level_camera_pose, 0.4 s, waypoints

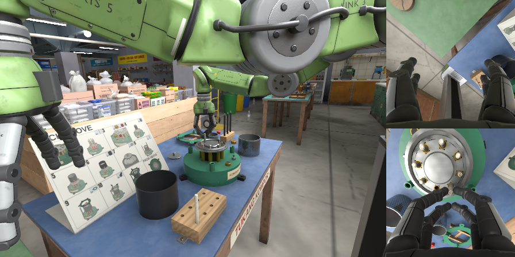R 43 263 825, 1 100 0, -100 1 -4, 7, tips 18 -10 147, 18 13 147, -18 9 146, -18 -6 146. L -195 126 204, 0 100 0, -15 0 99, 126, tips 18 74 147, 18 -74 147, -18 -74 147, -18 74 147. Base. Camera 1186, -1 28 96, 100 4 0
R511566456501600500400501496007t500500500i500500500m500500500r500500500 L451532301500600500485500599126t500500500i500500500m500500500r500500500 B500500500

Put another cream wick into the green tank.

R508559434500600500400500496019t500493500i500505500m500508500r500489500
